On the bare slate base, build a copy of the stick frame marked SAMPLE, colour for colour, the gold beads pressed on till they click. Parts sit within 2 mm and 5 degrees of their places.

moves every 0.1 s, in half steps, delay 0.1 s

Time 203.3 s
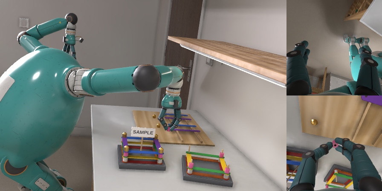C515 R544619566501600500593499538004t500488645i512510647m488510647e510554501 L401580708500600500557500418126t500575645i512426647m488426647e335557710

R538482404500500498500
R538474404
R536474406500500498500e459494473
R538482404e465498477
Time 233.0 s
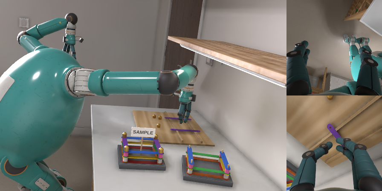C515 R562620603499600500544501590008t500487646i512512646m488512646e531563534 L401580708500600500557500418126t500575645i512426647m488426647e335557710

R502510593502464498500
R504512593502466500500
R504510593500466500500
R502510593500466498500
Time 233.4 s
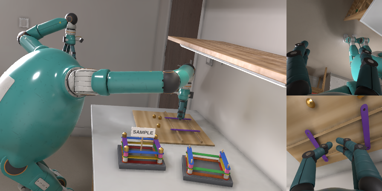C515 R563622623499600500518500598008t500487646i512512646m488512646e534566553 L401580708500600500557500418126t500575645i512426647m488426647e335557711

R503510587502468498500
R501508571502472498500
R501506555500478498500
R502504533500488498500
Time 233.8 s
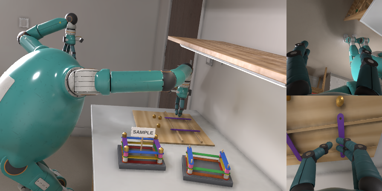C515 R563624642499600500494500600008t500487646i512512646m488512646e533569573 L401580708500600500557500418126t500575645i512426647m488426647e335557711

R500502516500494500500
hold
hold
R500500500
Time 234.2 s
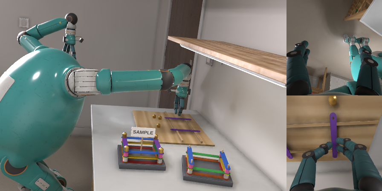C515 R563624647500600500487500599008t500487646i512512646m488512646e531570579 L401580708500600500557500418126t500575645i512426647m488426647e335557710

hold
hold
R500514502
R500528502500502500500
R500528502e500508500
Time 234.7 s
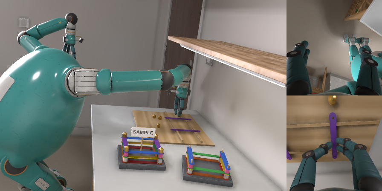C515 R563626647500600500488500599008t500487646i512512646m488512646e531570579 L401580708500600500557500418126t500575645i512426647m488426647e335557710

R500520500e500502498
R500510500
R500504500
hold
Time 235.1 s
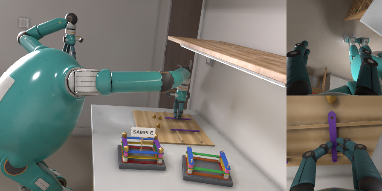C515 R563630647500600500488500599008t500487646i512512646m488512646e531571579 L401580708500600500557500418126t500575645i512426647m488426647e335557710

hold
Rt500505500i500496500m500496500
hold
Rt500505500i500495500m500496500
Rt500506500i500501500m500501500
Rt500505498i500496499m500496499
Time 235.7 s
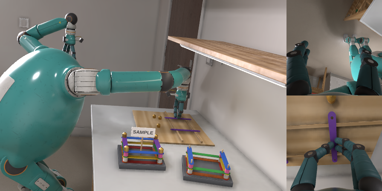C515 R563630647500600500488500599001t500492646i512510647m488510647e531571579 L401580708500600500557500418126t500575645i512426647m488426647e335557710

Rt500510495i500492497m500492497
Rt500514492i500488495m500488495
hold
R500496500
R500484500
R501466490
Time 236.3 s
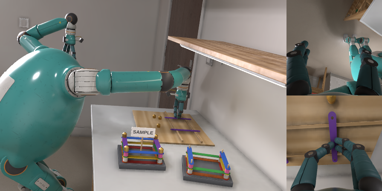C515 R563629647500600500488500599000t500492646i512509647m488509647e531571579 L401580708500600500557500418126t500575645i512426647m488426647e335557711

R502454470
R505458444500502500500
R507476416500504500500
R507492400500504500500
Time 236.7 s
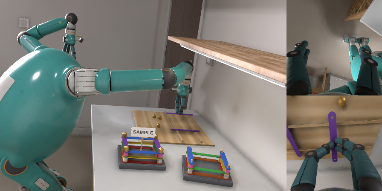C515 R564620638500600500489500599000t500492646i512509647m488509647e533567572 L401580708500600500557500418126t500575645i512426647m488426647e335557710

R508496394500504500500e505484396
R507494396500504502500
R507494396500504502500
R508496394500504502500
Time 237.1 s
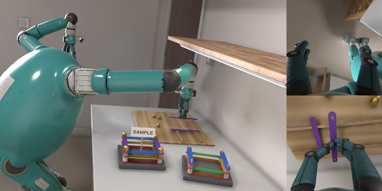C515 R566619615500600501492499600000t500492646i512509647m488509647e534564549 L401580708500600500557500418126t500575645i512426647m488426647e334557710

R507494398500504500500
R507494396498504500500
R507494396498504502500
R507494398500504502500
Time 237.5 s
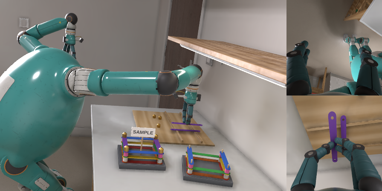C515 R567618592500600500495500600000t500492646i512509647m488509647e529563529 L401580708500600500557500418126t500575645i512426647m488426647e334557710

R509492396500506500500
R507490398
R507490398500504502500
R507488398500504502500
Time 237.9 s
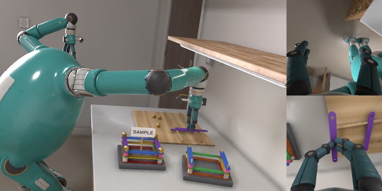C515 R569616569500600501499499600000t500492646i512509647m488509647e521559513 L401580708500600500557500418126t500575645i512426647m488426647e334557710

R509488396498504500500
R509488398498504500500
R507488398500506502500
R507490396
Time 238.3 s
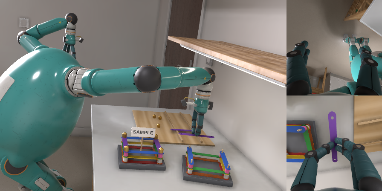C515 R571614546500600501502499600000t500492646i512509647m488509647e511555502 L401580708500600500557500418126t500575645i512426647m488426647e334557710

R508496394500504500500e462490469
R507500396500504500500
R509500398500504500500
R509502398498506500500
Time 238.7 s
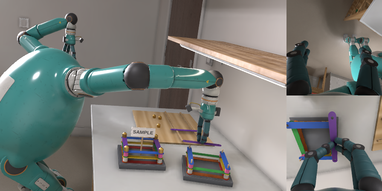C515 R572613523499600501505499600000t500492646i512509647m488509647e503552495 L401580708500600500557500418126t500575645i512426647m488426647e334557710

R508502404
R507502416500504500500
R504500434
R504500456
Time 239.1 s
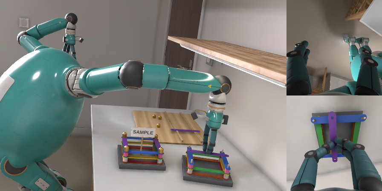C515 R574613503499600502509498600000t500492646i512509647m488509647e499551493 L401580708500600500557500418126t500575645i512426647m488426647e334557710

R501500476
R501500492
R500500498
hold
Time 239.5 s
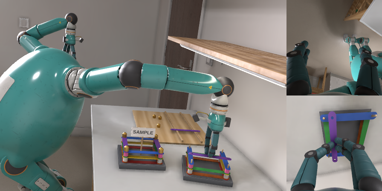C515 R574613498499600501509499600000t500492646i512509647m488509647e499551493 L401580708500600500557500418126t500575645i512426647m488426647e334557710

hold
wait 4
R500502488
R499504478
R497504475498502498500
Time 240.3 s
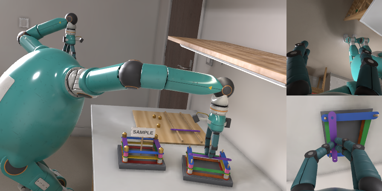C515 R574614497499600501509499600000t500492646i512509647m488509647e499551493 L401580708500600500557500418126t500575645i512426647m488426647e334557710

R499506480
R500508488
R499510496
R500510498
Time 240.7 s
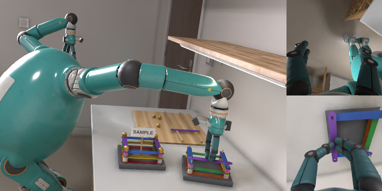C515 R573615493500600500510500600000t500492646i512509647m488509647e498551492 L401580708500600500557500418126t500575645i512426647m488426647e334557710

R500512498
R500516500
R500516502
R500510502
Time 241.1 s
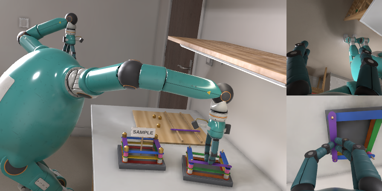C515 R573618493500600500510500600000t500492646i512509647m488509647e498551492 L401580708500600500557500418126t500575645i512426647m488426647e334557710

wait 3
Rt500513493i500490495m500490495
Rt500506496i500495497m500495497
Rt500498499i500501499m500501499
Rt500495500i500503500m500503500
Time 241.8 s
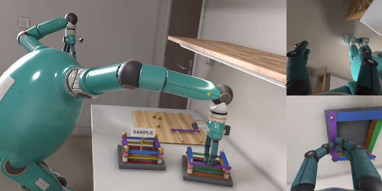C515 R573619493500600500510500600001t500492645i512509646m488509646e498551492 L401580708500600500557500418126t500575645i512426647m488426647e335557710

hold
hold
hold
hold
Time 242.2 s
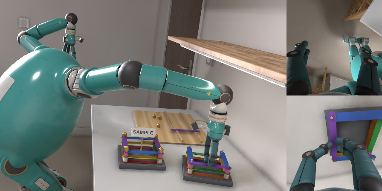C515 R573619493500600500510500600007t500487645i512512646m488512646e498551492 L401580708500600500557500418126t500575645i512426647m488426647e335557710

R500492500
R500480500
R501472510
R500468530500498500500
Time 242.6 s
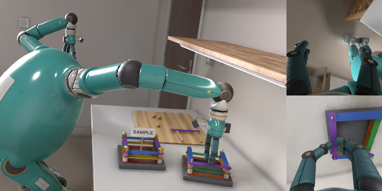C515 R573616493500600500510500600008t500487645i512512646m488512646e498551492 L401580708500600500557500418126t500575645i512426647m488426647e335557710

R497478556500496500500
R496492582500496500500
R495502598500494500500
R495504602500494502500
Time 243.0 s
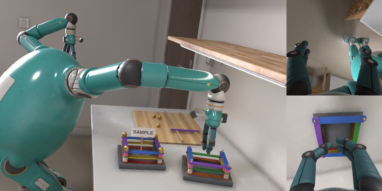C515 R573612508501600500507500600008t500487645i512512646m488512646e498550493 L401580708500600500557500418126t500575645i512426647m488426647e335557710

R493502602500494502500
R493502602500494500500
R495504602502494500500
R495508600502494500500
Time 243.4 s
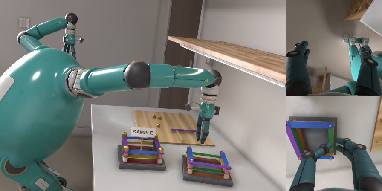C515 R571613530500600500502500600008t500487645i512512646m488512646e503552496 L401580708500600500557500418126t500575645i512426647m488426647e335557710

R495514602500494500500
R495516600500496500500
R495516600502496500500
R495518600502494500500e542514548
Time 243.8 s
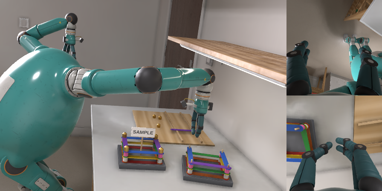C515 R571616553500600500498500600008t500487645i512512646m488512646e512556503 L401580708500600500557500418126t500575645i512426647m488426647e335557710

R495518602500494500500
R495516602500494498500
R495520598500494500500
R495518598500494500500
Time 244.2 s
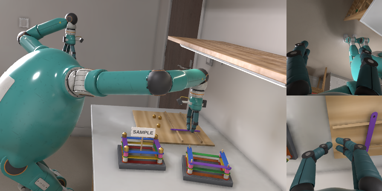C515 R569620575500600500494500600008t500487645i512512646m488512646e522560514 L401580708500600500557500418126t500575645i512426647m488426647e335557711

R495518598502494500500
R496516592502496500500
R496514578500496500500
R496510560500496498500
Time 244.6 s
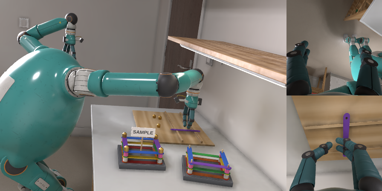C515 R569623597499600500490500599008t500487645i512512646m488512646e530564529 L401580708500600500557500418126t500575645i512426647m488426647e335557711

R499506540
R499504522
R499502508
hold
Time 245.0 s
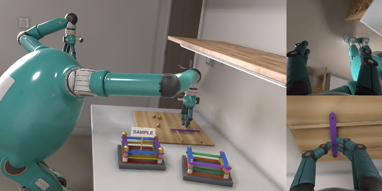C515 R568625604500600500489500599008t500487645i512512646m488512646e532567537 L401580708500600500557500418126t500575645i512426647m488426647e335557711

R500500500
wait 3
R500514500
R500526498500500502500
R500528498e502506502
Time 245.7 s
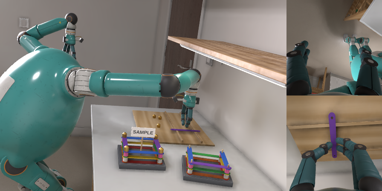C515 R568626604500600500489500599008t500487645i512512646m488512646e532567537 L401580708500600500557500418126t500575645i512426647m488426647e335557711

R500520500e500502500
R500510502
hold
hold
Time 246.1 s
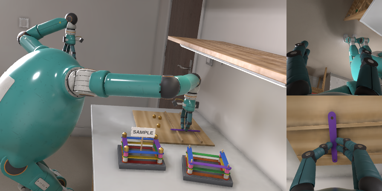C515 R568630604500600500489500599008t500487645i512512646m488512646e532568537 L401580708500600500557500418126t500575645i512426647m488426647e335557711

hold
Rt500505500i500496500m500496500
hold
Ri500496500m500496500
Rt500505500i500501500m500501500
Rt500503499i500498499m500498499
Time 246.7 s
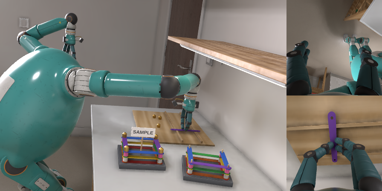C515 R568630604500600500489500599001t500491645i512509646m488509646e532568538 L401580708500600500557500418126t500575645i512426647m488426647e335557710

Rt500508496i500494497m500494497
Rt500512493i500489496m500489496
Rt500514492i500488495m500488495
R500496500t500514493
R500484500
R501466490
